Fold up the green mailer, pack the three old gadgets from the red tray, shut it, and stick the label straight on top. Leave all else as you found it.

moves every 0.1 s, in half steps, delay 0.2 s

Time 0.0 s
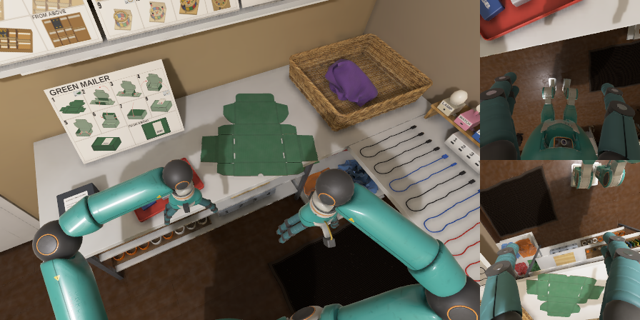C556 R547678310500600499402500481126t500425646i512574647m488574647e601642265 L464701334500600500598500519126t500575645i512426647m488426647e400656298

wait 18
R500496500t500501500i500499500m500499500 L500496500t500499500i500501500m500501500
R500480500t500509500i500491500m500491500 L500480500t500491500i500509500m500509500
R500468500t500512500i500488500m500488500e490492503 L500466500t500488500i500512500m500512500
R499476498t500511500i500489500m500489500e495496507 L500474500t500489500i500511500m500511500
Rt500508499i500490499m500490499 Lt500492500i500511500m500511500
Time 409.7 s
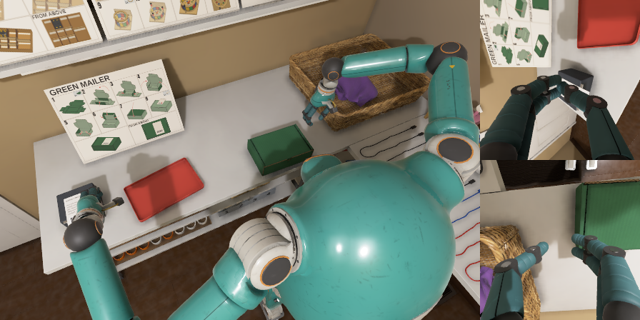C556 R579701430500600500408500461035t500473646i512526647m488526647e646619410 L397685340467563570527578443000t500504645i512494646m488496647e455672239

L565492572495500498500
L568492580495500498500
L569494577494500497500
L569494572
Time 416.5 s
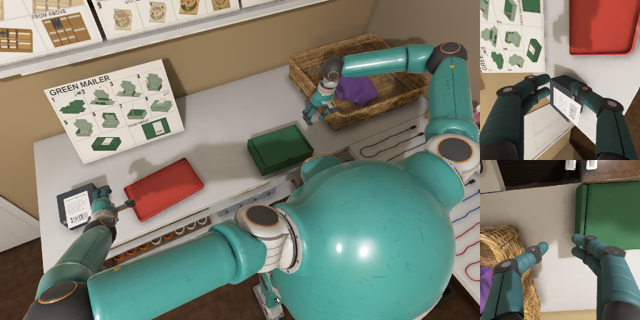C556 R579702431500600500408500462035t500473646i512526647m488526647e646619410 L400696343467564570527577442030t500524646i512477647m488477646e443607254

L475506474503500501500
L480508479
L485504485501500502500
L486504487
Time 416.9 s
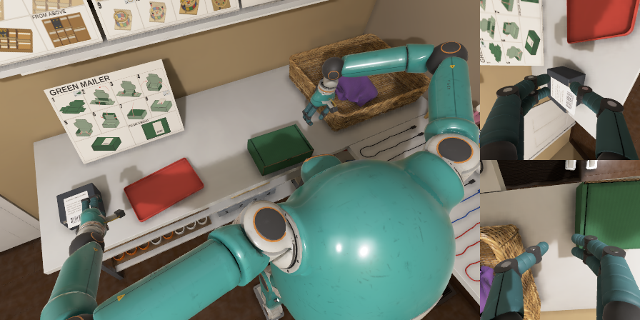C556 R579701431500600500408500462035t500473646i512526647m488526647e646619410 L394698336467563571527578444030t500524646i512477647m488477646e446617245

L486504487
L486504487e506518490
L487504484502500499500e503508494
L488504486e500498500
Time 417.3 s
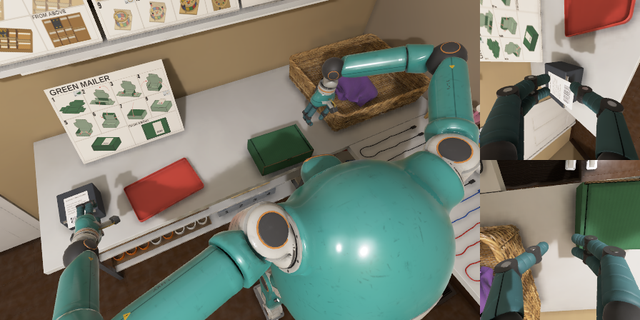C556 R579701431500600500408500462035t500473646i512526647m488526647e646619410 L390699332466562571526578444030t500524646i512477647m488477646e449625240

L488504486501500502500e497492504
L488506486e497488506
L487506484e494482510
L488508486e490478516
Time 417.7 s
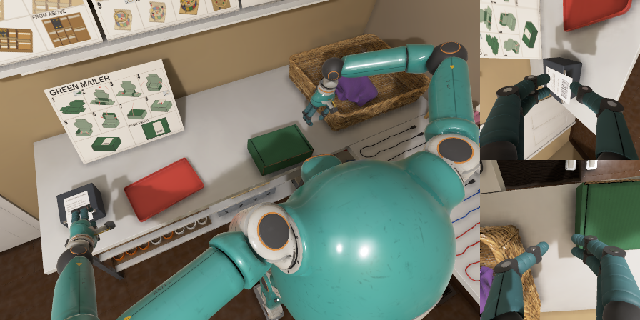C556 R579702430500600500408500462035t500473646i512526647m488526647e646619410 L388700330467561572526579445030t500524646i512477647m488477646e449624240

L490506489e488476520
L488508490e484476526
L486508491e483476529
L486510491502500499500e483480529
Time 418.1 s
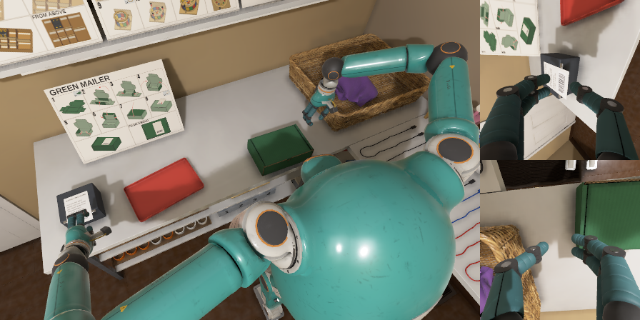C556 R579701431500600500408500462035t500473646i512526647m488526647e646619410 L386702327466561572526579445030t500524646i512477647m488477646e447620244

L487508493e484482531
L488508490e487486527
L488510490e488492524
L486508491501498502500e489494522
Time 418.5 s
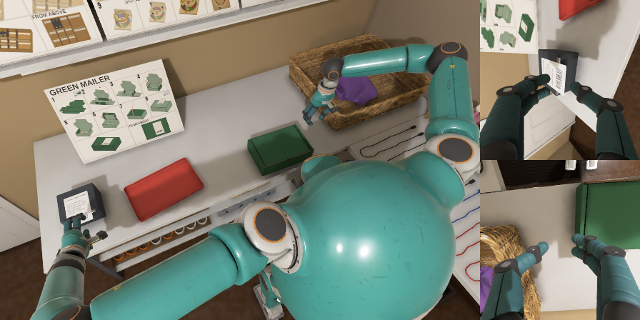C556 R579701431500600500408500461035t500473646i512526647m488526647e646618410 L383703325466560573526580446030t500524646i512477647m488477646e443615250

L488508490e489496522
L489508492e490496521
L487512497e484500531
L481534524
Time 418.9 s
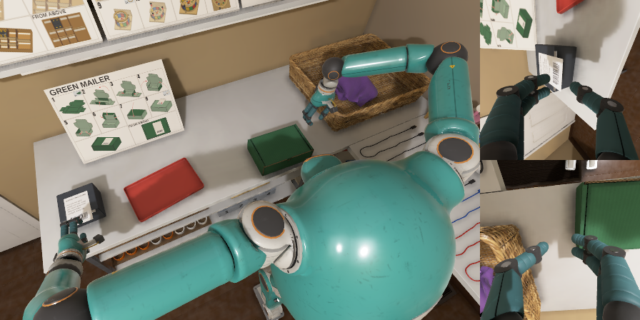C556 R579701431500600500408500462035t500473646i512526647m488526647e646619410 L380705323465559573525580446030t500524646i512477647m488477646e441613255

L474554550
L475542551500500500500e468528582
L483516536e488518533
L490500521e495510512
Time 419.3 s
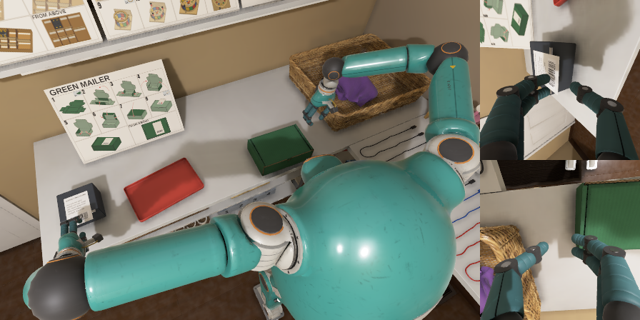C556 R579702431501600500408500462035t500473646i512526647m488526647e646619410 L375714330466559573525580446030t500524646i512477647m488477646e433617274

L494498514e497506504
L496500509
hold
L501502502
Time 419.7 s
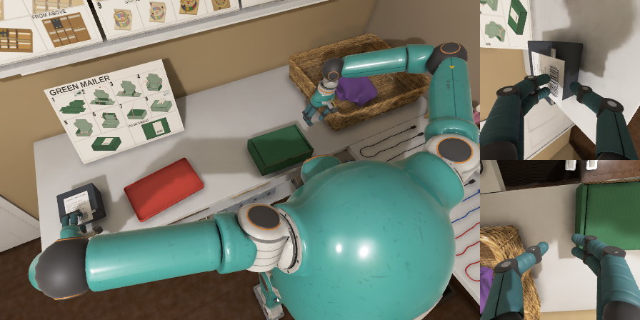C556 R579702430501600500408500462035t500473646i512526647m488526647e646619410 L373714334466559573525581447030t500524646i512477647m488477646e432618275

hold
hold
hold
L503500501t500495500i500504500m500504500
L507500501t500494500i500505500m500505500
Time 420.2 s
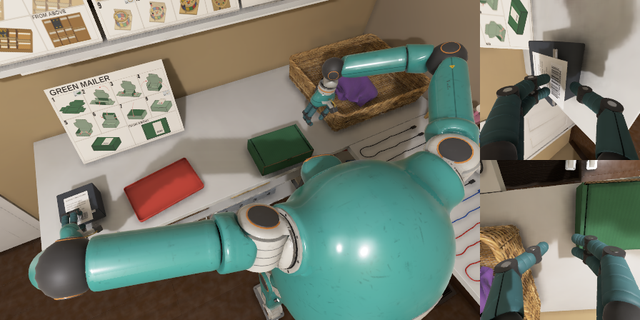C556 R579701431500600500408500462035t500473646i512526647m488526647e646619410 L373714334465559573526581447030t500524646i512477647m488477646e432618275

Li500505500
Lt500494500i500505500m500505500
L500500500t500494500i500505500m500505500
Lt500494500i500505500m500505500
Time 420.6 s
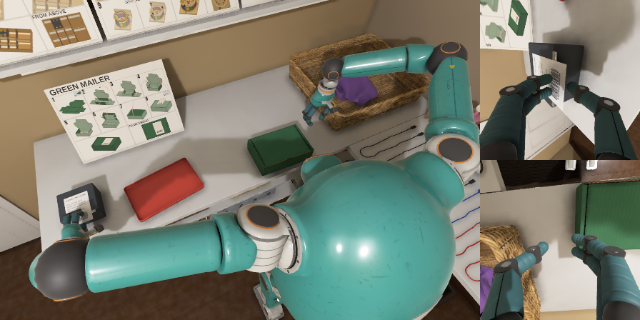C556 R579701431500600500408500462035t500473646i512526647m488526647e646619410 L374714334465559573526581447021t500519646i512481647m488481646e432618275

Lt500494500i500505500m500505500
Lt500494500i500505500m500505500
L500500500t500494500i500501500m500505500
Lt500499499i500502499m500501499
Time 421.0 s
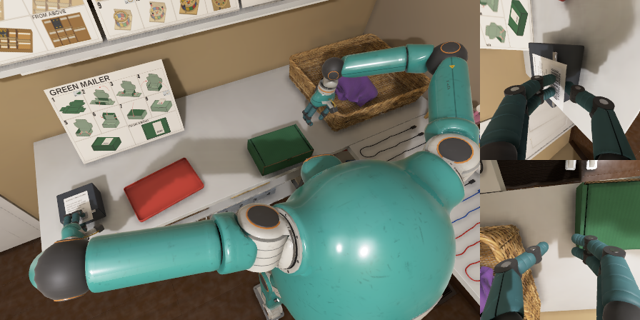C556 R579701431500600500408500462035t500473646i512526647m488526647e646619410 L374714334465559573525581447009t500512646i512486647m488486647e432618275

Lt500495497i500506498m500505498
Lt500495496i500507497m500506497
Lt500493497i500508497m500508497
L499502498500500500500i500509497
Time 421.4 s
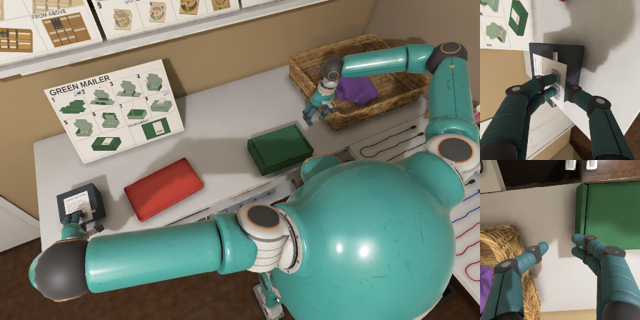C556 R579701431500600500408500462035t500473646i512526647m488526647e646619410 L374714335465559573525581447004t500508645i512487647m488487647e432618275

Lt500494498i500509497m500509497
Lt500493498i500510497
Lt500492497i500510496m500510497
Li500511496m500510496
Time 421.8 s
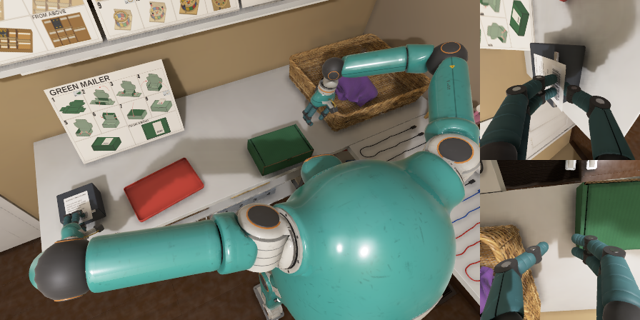C556 R579702431500600500408500462035t500473646i512526647m488526647e646619410 L374714335465558573525581447001t500506644i512488647m488488646e432618275

Lt500491496i500512495m500511496
Lm500512495
Lt500490495i500513495
Lm500513495
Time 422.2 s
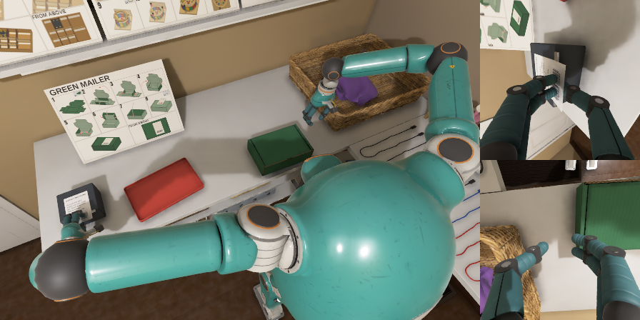C556 R579702431500600500408500462035t500473646i512526647m488526647e646619410 L374713335465558573525581447000t500505644i512488647m488489646e432618275

Lt500489494i500514494m500514494
Li500515494
L500500500t500488494m500515494
L500494500t500487493i500516493m500515493
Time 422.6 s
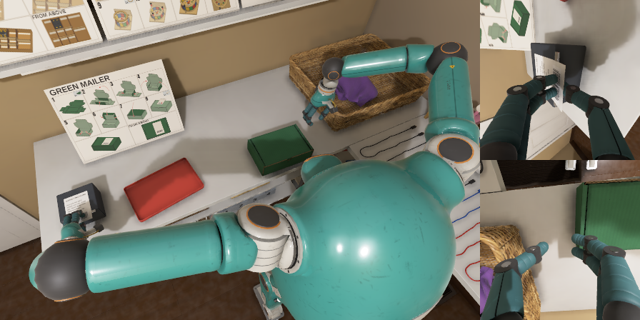C556 R579702431500600500408500462035t500473646i512526647m488526647e646619410 L373713335465558573525581447000t500505644i512489647m488489646e432618275

L498486501m500515493
L498482501t500486493i500516493m500515493
L499476503t500486492i500516492m500516493
L497468504
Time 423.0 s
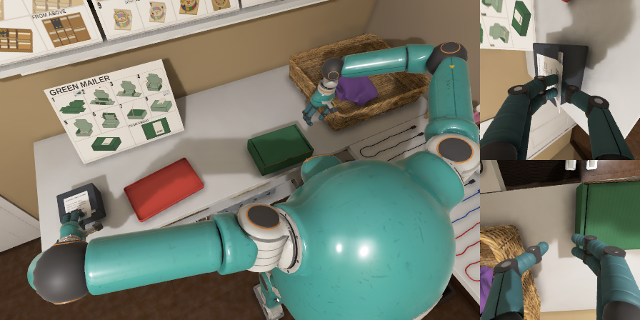C556 R579702431500600500408500462035t500473646i512526647m488526647e646619410 L373711335465559573525581447000t500504643i512491646m488491646e433616273

L497462506
L496454509
L497450504
L503446496e518478466
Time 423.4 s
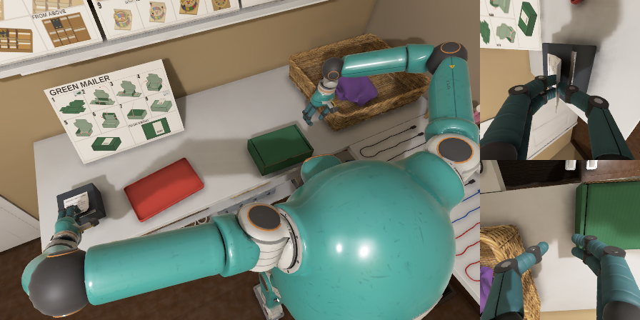C556 R579701431500600500408500461035t500473646i512526647m488526647e646619410 L373705336465559573525581447000t500503643i512491646m488492646e435614268

L505442488
L509444482500500500500
L508450485
L508464485
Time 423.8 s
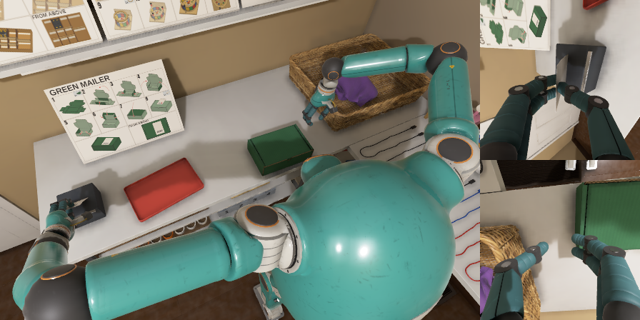C556 R579702430501600500408500462035t500473646i512526647m488526647e646619410 L373693335465559573525580446000t500503643i512491646m488492646e439609261

L504480491
hold
hold
hold
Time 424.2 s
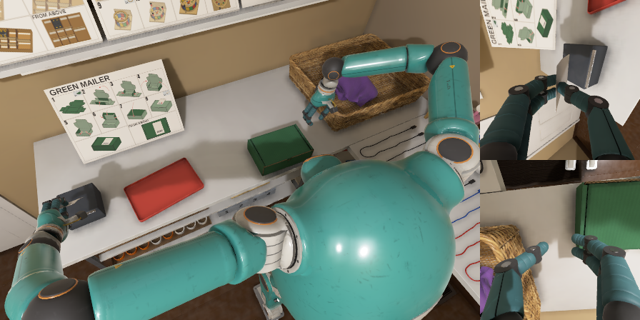C556 R579701431500600500408500462035t500473646i512526647m488526647e646619410 L375685332465559573525581447000t500503643i512491646m488492646e443605256

Lt500487493i500516492m500516492
hold
L499502498
hold
